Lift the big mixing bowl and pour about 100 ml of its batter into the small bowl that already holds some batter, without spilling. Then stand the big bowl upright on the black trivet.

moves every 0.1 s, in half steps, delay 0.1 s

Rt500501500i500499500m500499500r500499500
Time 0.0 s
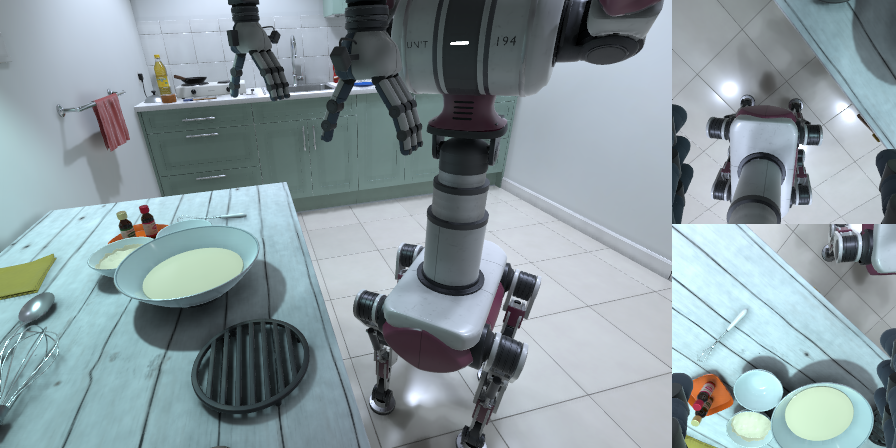C528 R450526474500600500584500446126t500425645i523574647m500574647r477574647e514431444 L509535386500600500416500554126t500576645i523426647m500426647r477426647e583456367

R493506493501498504500t500509500i500491500m500491500r500491500e501496504 L520500490
R482514481501492509500t500512500i500488500m500488500r500488500e501496504 L548500475
R473526463502486516500t500511500i500489500m500489500r500489500e504496505 L574500462
R467540445503482525500t500508499i500490499m500490499r500490499e505492514 L588500454
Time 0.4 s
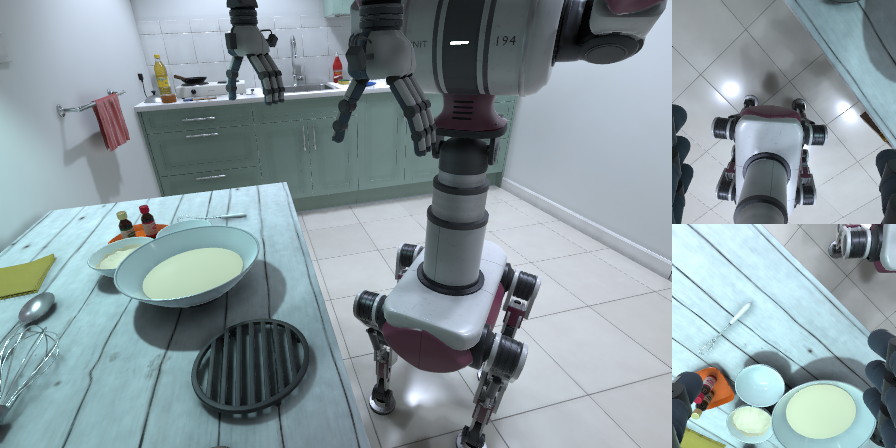C528 R447528471496600501586504450112t500434646i523564647m500564647r477564647e514430445 L515535383500600500416500554126t500576645i523426647m500426647r477426647e588455365

R472548434504478529500t500507499i500489499m500489499r500489499e509490513 L592500453
R483550428502478530500t500506500i500489500m500489500r500489500 L592498453
R495552425502478530500t500507500i500488500m500488500r500488500 L594500452
R504556420502476530500t500507500i500487500m500487500r500487500 L594500452
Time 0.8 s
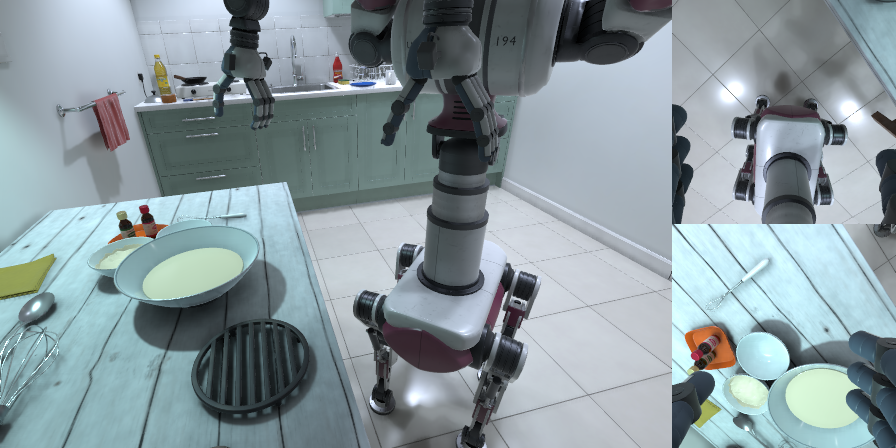C528 R442538457475597501590523464092t500441645i523551647m500551647r477551647e515430446 L535535373499600500416499554126t500576645i523426647m500426647r477426647e608454358

R513558419501476529500t500508500i500488500m500488500r500488500 L592500453
R522560425503478528500t500509500i500488500m500488500r500488500 L590500455
R529560427504478529500t500510499i500488500m500488500r500488500e375488570 L590500455
R532558425502476530500t500511500i500495500m500495500r500495500 L591500452
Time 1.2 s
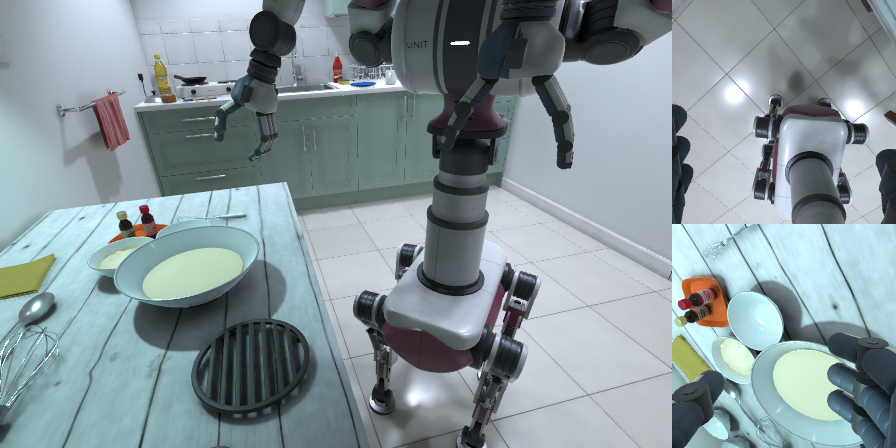C528 R445551441456590498588543479070t500449645i523537647m500537647r477537647e509428449 L555535363499600500416499554126t500576645i523426647m500426647r477426647e630456355

R532558421499476530500t500511500i500495500m500495500r500495500e410550474 L578500458
R534560424501478529500t500511500i500497500m500497500r500497500e453570428 L563502467
R534562431501476529500t500512500e488580405 L538500480
R533562439501476529500t500503500i500497500m500497500r500497500e515588398 L514500492
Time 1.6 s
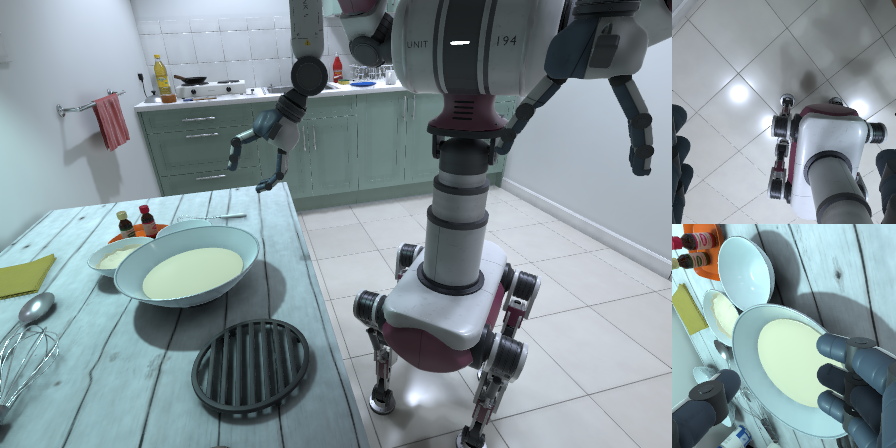C528 R451563424438578491578562495052t500461645i523531647m500531647r477531647e490437445 L571535355499600500416499554126t500576645i523426647m500426647r477426647e648461356

R530562446503476528500t500511498i500492499m500492499r500492499e532592401
R527560451504476529500t500502500i500499500m500499500r500499500e528598413 L499500498
R522560462504476529500t500511498i500496499m500496499r500496499e505604432
R515558472503478528500t500501500i500503500m500503500r500503500e482604451
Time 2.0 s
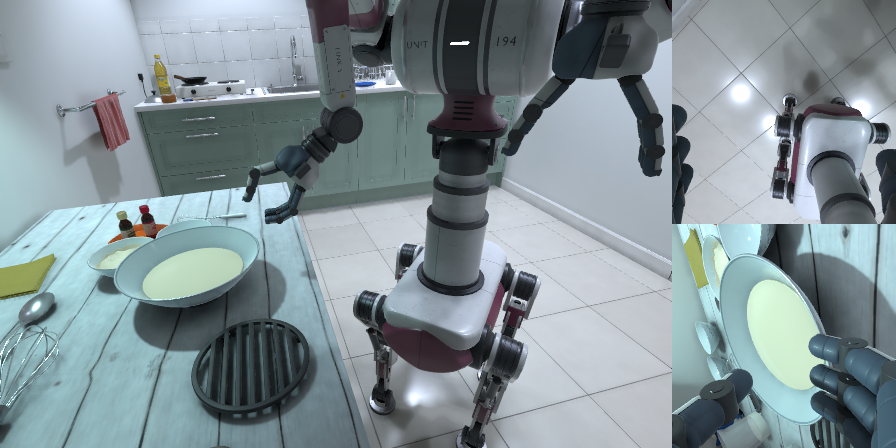C528 R457576413425563480563577509040t500469645i523526646m500526646r477526646e496457424 L572535355500600500416500554126t500576645i523426647m500426647r477426647e650462356

R504548482502480523500e479592468
R500536490501484519500e485574479
R499522496502490513500e495544486
hold
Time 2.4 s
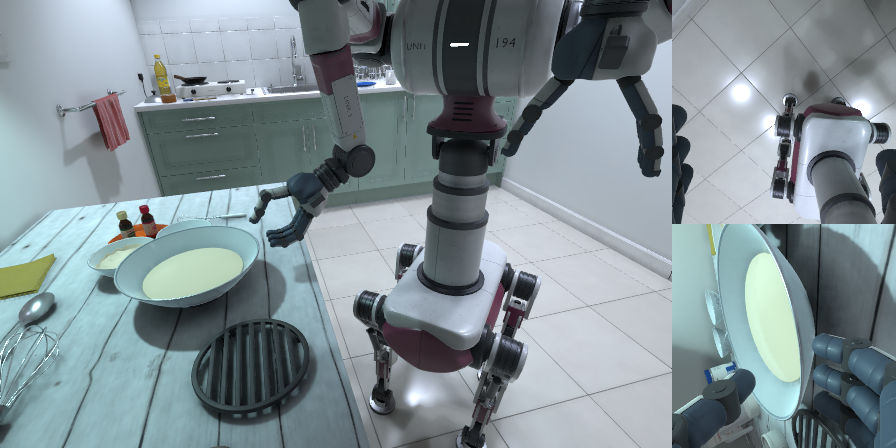C528 R459585409419551471548586517040t500470644i523528646m500528646r477528646e492476416 L572535355500600500416500554126t500576645i523426647m500426647r477426647e650462356

hold
hold
hold
hold
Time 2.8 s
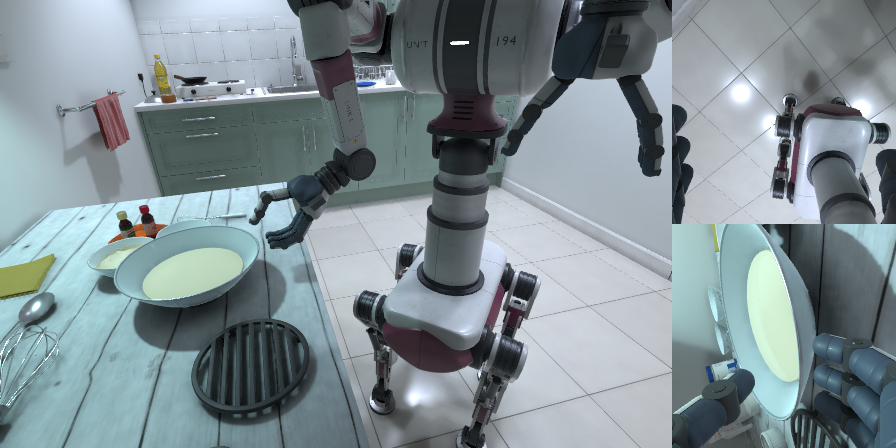C528 R458586409419550470547587518041t500470644i523529646m500529646r477529646e493479416 L572535355500600500416500554126t500576645i523426647m500426647r477426647e650462356

R494508499
R488518497
R478532494
R473542490
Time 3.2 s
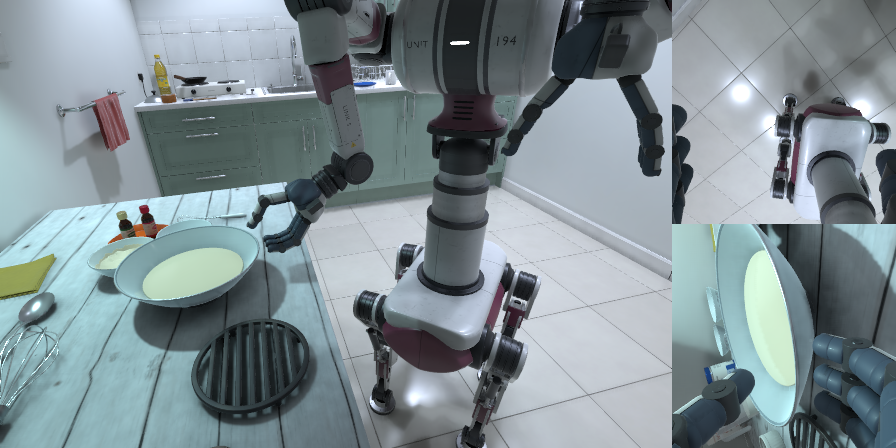C528 R457588408419550470547587518041t500470644i523529646m500529646r477529646e492480415 L572535355500600500416500554126t500576645i523426647m500426647r477426647e650462356

R470548489
R473546490
R477538492
R484528494
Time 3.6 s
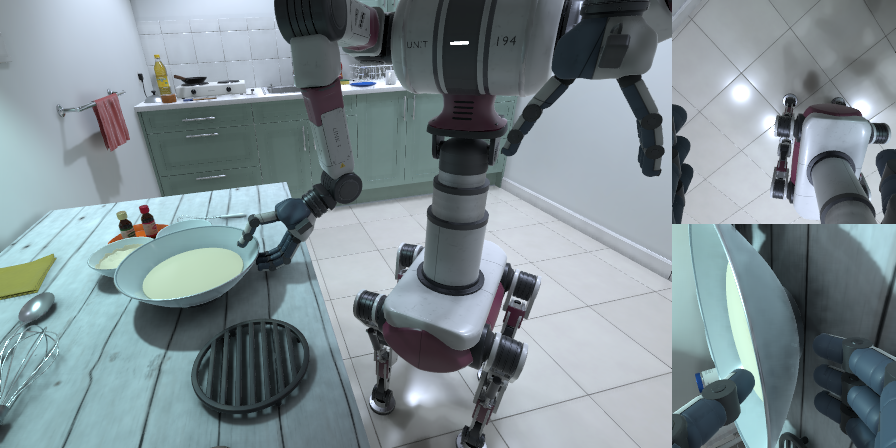C528 R450598406419550470547587518041t500470644i523529646m500529646r477529646e489489415 L572535355500600500416500554126t500576645i523426647m500426647r477426647e650462356

hold
R497504500
R500500500e491500504
Rt500504500i500496500m500496500r500496500e492500503
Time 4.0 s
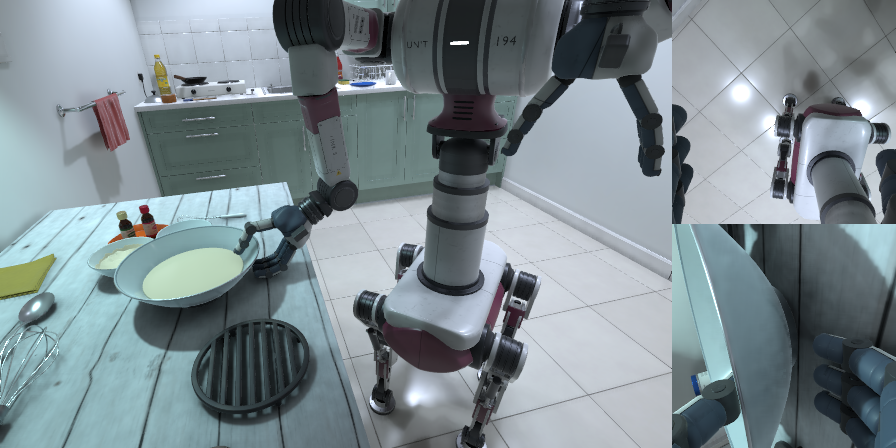C528 R449601406419550470547587518041t500470644i523529646m500529646r477529646e488493415 L572535355500600500416500554126t500576645i523426647m500426647r477426647e650462356

hold
Ri500496500m500496500r500496500
Rt500504500i500496500m500496500r500496500
Rt500504500i500496500m500496500r500496500
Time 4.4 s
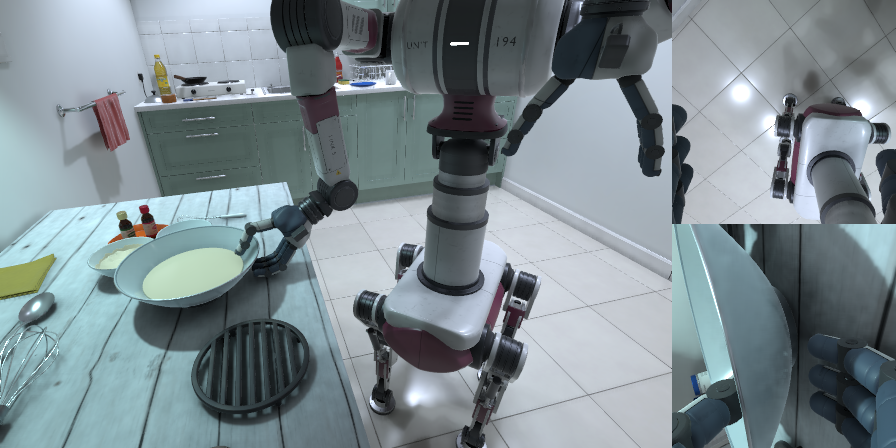C528 R449601406419550470547587518034t500473644i523525646m500525646r477525646e487493415 L572535355500600500416500554126t500576645i523426647m500426647r477426647e650462356

Ri500496500m500496500r500496500
Rt500504500i500496500m500496500r500496500
Ri500496500m500496500r500496500
Rt500504500i500496500m500496500r500496500
Ri500496500m500496500r500496500
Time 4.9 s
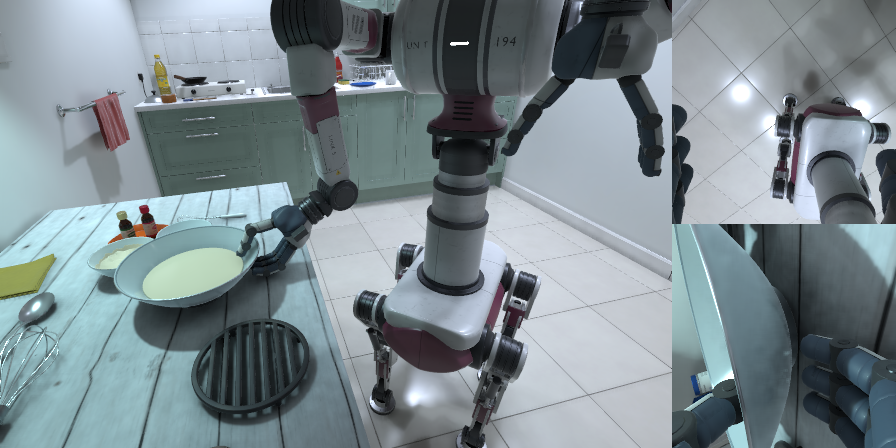C528 R449601406419550470547587518024t500478644i523520646m500520646r477520646e487493415 L572535355500600500416500554126t500576645i523426647m500426647r477426647e650462356

Rt500504500i500496500m500496500r500496500
Ri500496500m500496500r500496500
Rt500504500i500496500m500496500r500496500
Ri500496500m500496500r500496500
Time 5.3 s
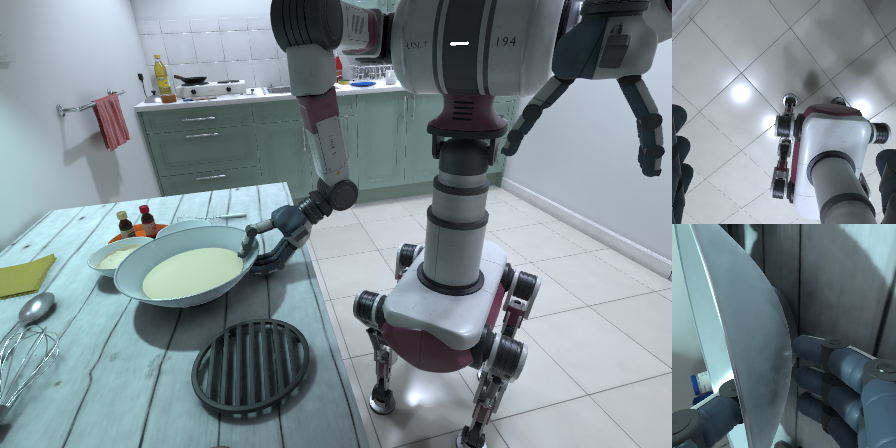C528 R449601406419550470547587518015t500482644i523515646m500515646r477515646e487493415 L572535355500600500416500554126t500576645i523426647m500426647r477426647e650462356

Rt500503500i500496500m500496500r500496500
Rt500504500i500496500m500496500r500496500
Ri500496500m500496500r500496500
Rt500501500i500496500m500496500r500496500
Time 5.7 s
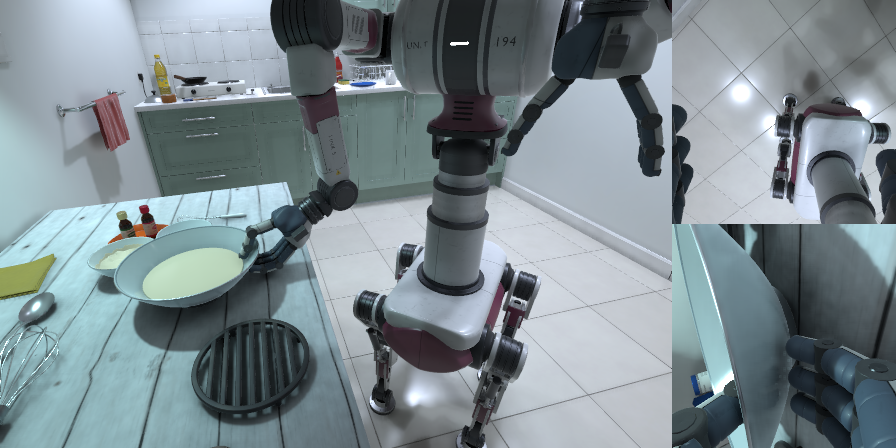C528 R449601406419550470547587518007t500485644i523510646m500510646r477510646e487493415 L572535355500600500416500554126t500576645i523426647m500426647r477426647e650462356

Rt500498500i500496500m500496500r500496500
Ri500496500m500496500r500496500
Rt500503499i500500499m500500499r500500499
Rt500514495i500495498m500495498r500495498
Rt500523489i500491495m500490495r500491495
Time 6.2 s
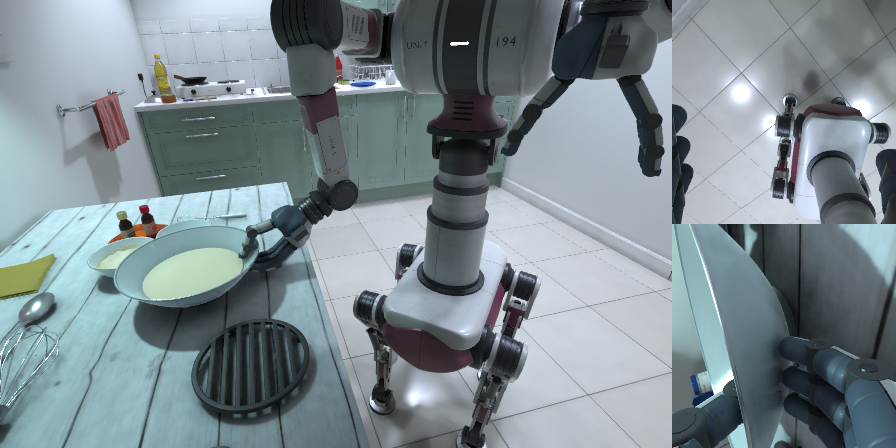C528 R449601406419550470547586518004t500485644i523506646m500506646r477506646e487493415 L572535355500600500416500554126t500576645i523426647m500426647r477426647e650462356

Rt500525487i500489495m500488495r500489495
Rt500524487i500490495m500487494r500490495
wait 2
R503496500496500505500
R504490502495500511500
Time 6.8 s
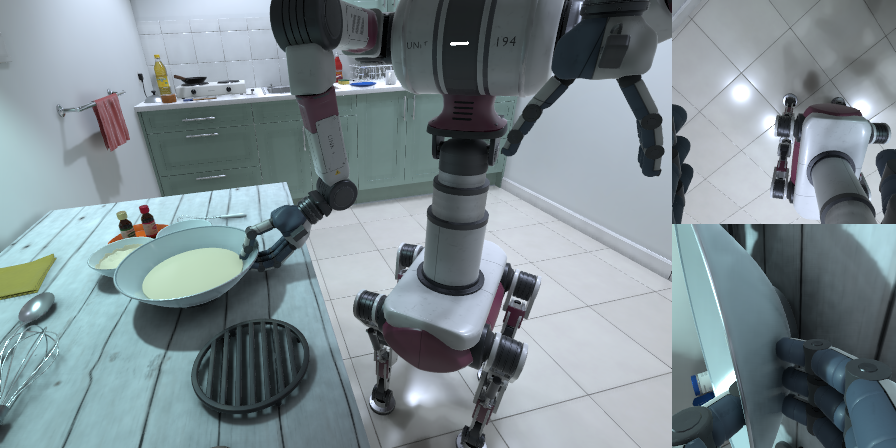C528 R449600405419550470547587517000t500489644i523504645m500506646r477503645e487492415 L572535355500600500416500554126t500576645i523426647m500426647r477426647e650462356

R503482500494500519500
R503474500492500523500
R504468499490500524500
R503460500490500524500i500488495m500484493e506512498
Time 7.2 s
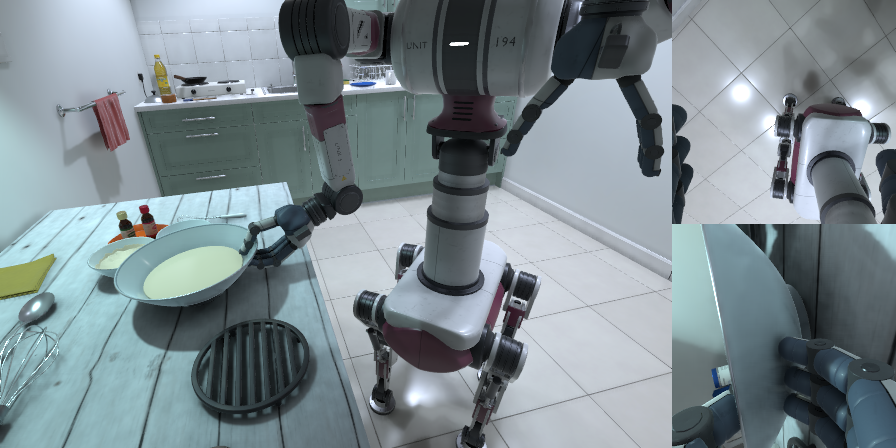C528 R449598406414539468537592514002t500488644i523506646m500508646r477506645e490496413 L571535355500600500416500554126t500576645i523426647m500426647r477426647e650462356

R502446499490500524500i500486494m500483492r500487494e489500505
R497436500492500526500e497490502
R500428500494500522500e506478501
R502428499493500517500e514470499 L503500500
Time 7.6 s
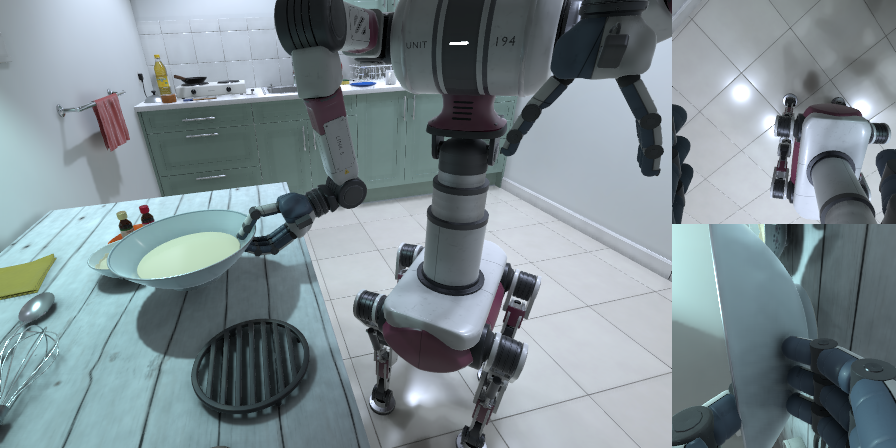C528 R449587406411530467528595511004t500488644i523508646m500510647r477507646e489493414 L571535355500600500416500554126t500576645i523426647m500426647r477426647e650462356

R500436500e514466499
R501450502
R500470500
hold
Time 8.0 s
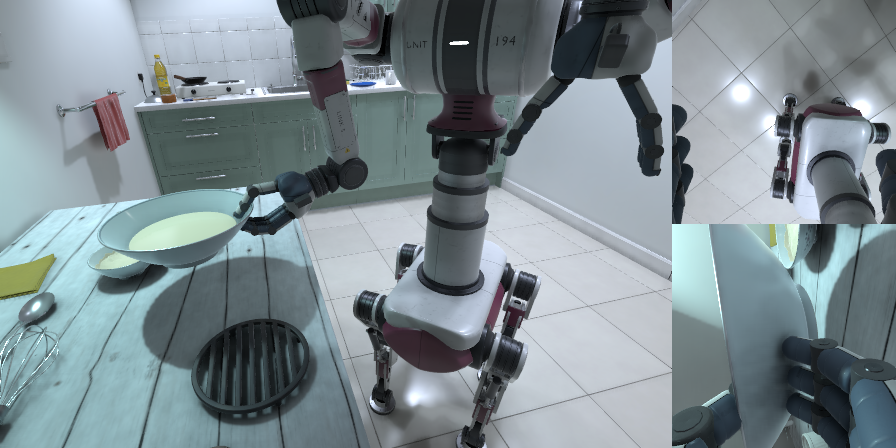C528 R449576406410528466526596509004t500488644i523508646m500510646r477507646e490482416 L571535355500600500416500554126t500576645i523426647m500426647r477426647e650461356

hold
hold
R497492502495504511500
R492492506495510511500
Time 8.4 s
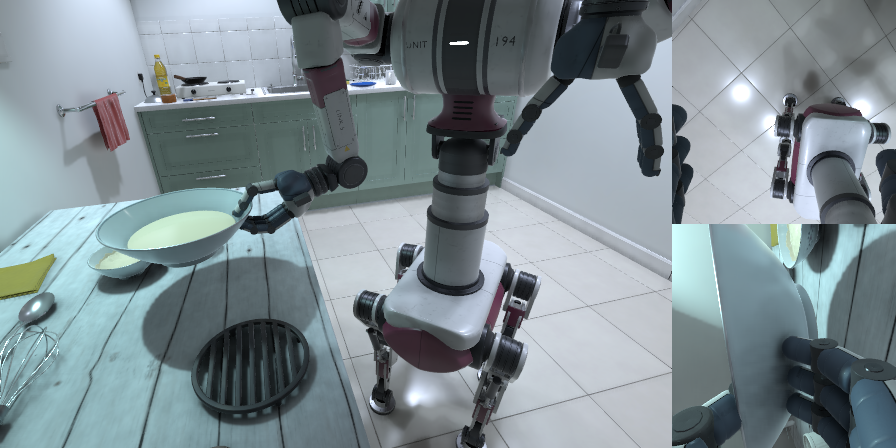C528 R449576406410528467526596509004t500488644i523508646m500510646r477507646e490482416 L571535355500600500416500554126t500576645i523426647m500426647r477426647e650462356

R486492508494516509500
R480490507497520507500t500523487i500484493m500481491r500485493
R479486505498520504500
R482482506498520501500
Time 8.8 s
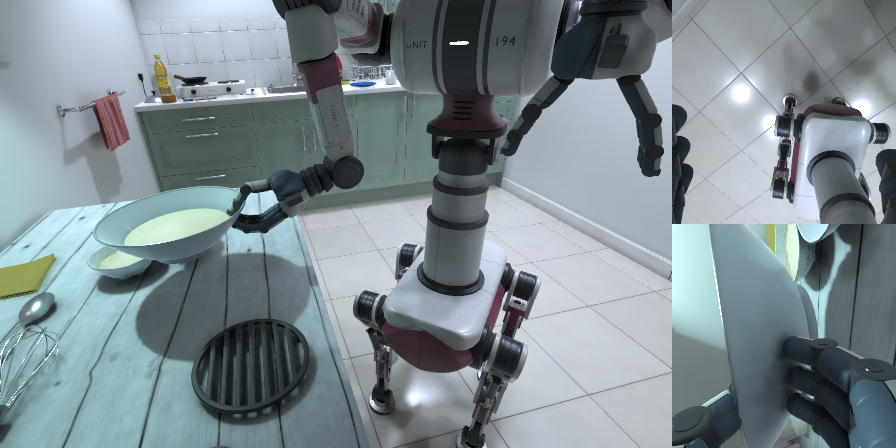C528 R445576407407531478530595506004t500488644i523508646m500510646r477507646e488480417 L571535355500600500416500554126t500576645i523426647m500426647r477426647e650462356

R483482507499520498500e483482514
R482480506499518498500e480480517
R484478504500516497500
R482476503499516496500
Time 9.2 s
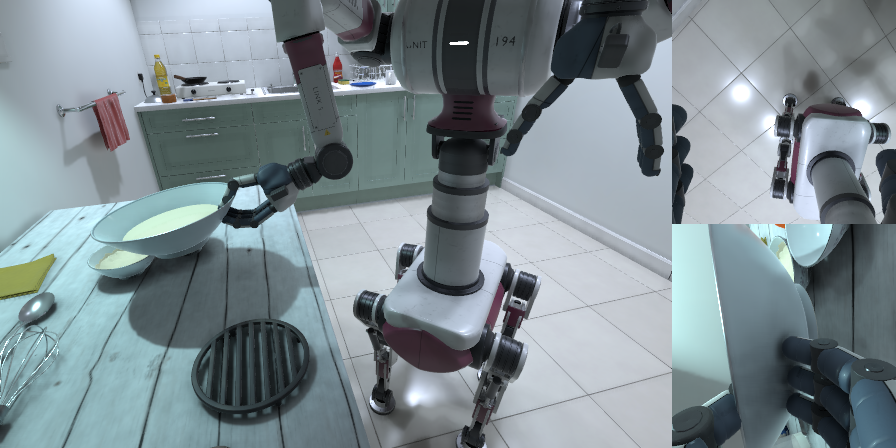C528 R441574408409540491540592503004t500488644i523508646m500510646r477507646e482473422 L571535355500600500416500554126t500576645i523426647m500426647r477426647e650462356

R484472502498516494500t500524486i500486494m500484493r500486494
R484474504498514494500
R484474504499514498500
R482474503499512498500
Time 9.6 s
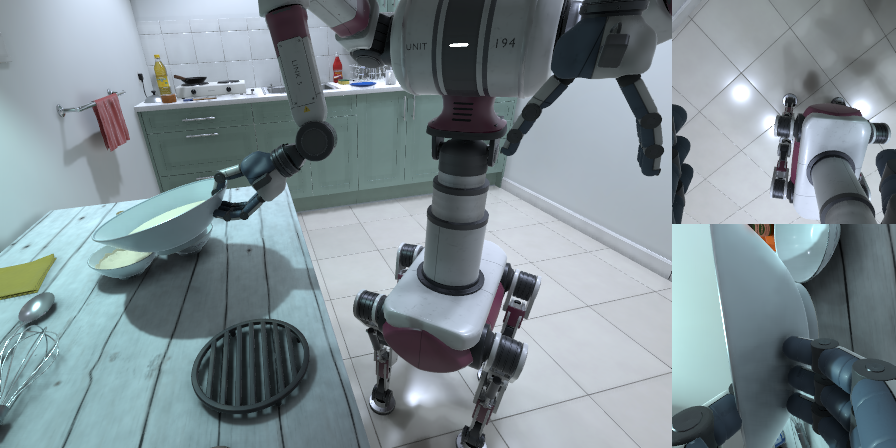C528 R437570409414552501551586497004t500489644i523509646m500510646r477508646e477465430 L571535355500600500416500554126t500576645i523426647m500426647r477426647e650462356

R488476501498510501500
R493480500499506506500
R497486500
hold
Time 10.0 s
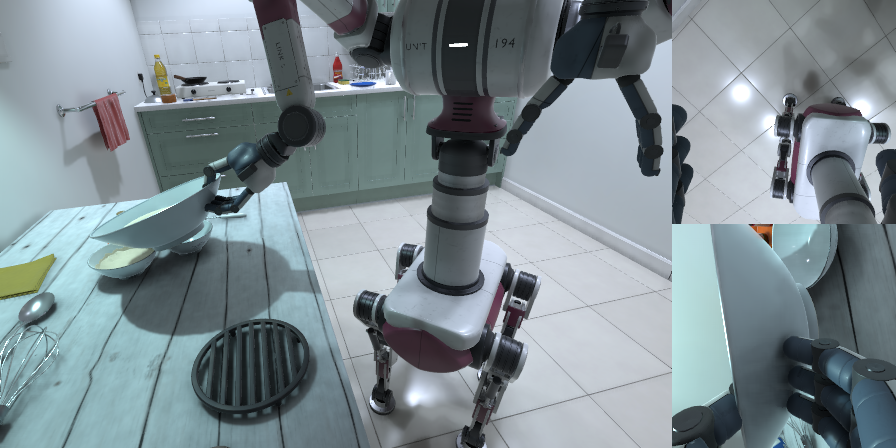C528 R434567410418557506557582493004t500489644i523509646m500510646r477508646e474460435 L571535355500600500416500554126t500576645i523426647m500426647r477426647e650462356

hold
R504492502502500513500
hold
hold
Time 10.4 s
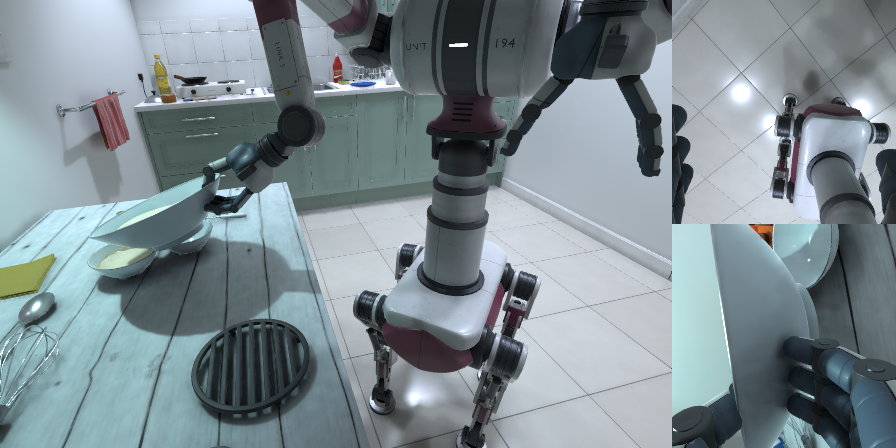C528 R434567410418557506556582494004t500489644i523509646m500510646r477508646e474460435 L571535355500600500416500554126t500576645i523426647m500426647r477426647e650462356

hold
hold
R503490500502502513500
hold
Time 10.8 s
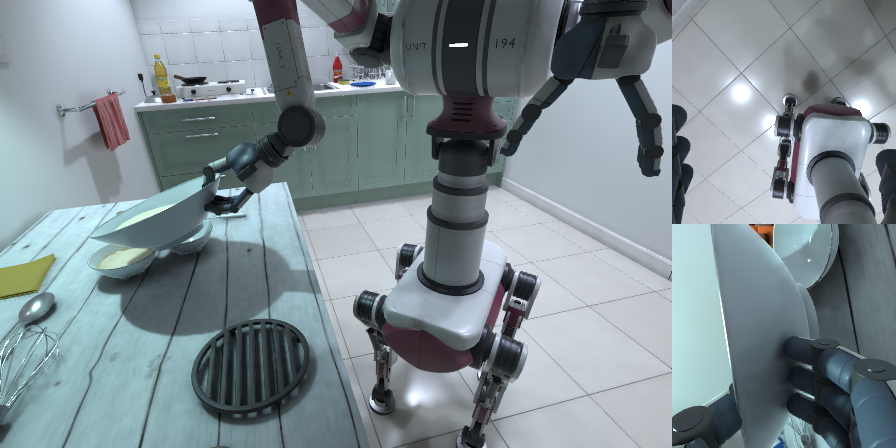C528 R434567410418557506556582494004t500489644i523509646m500510646r477508646e474460435 L571535355500600500416500554126t500576645i523426647m500426647r477426647e650462356

hold
hold
hold
hold
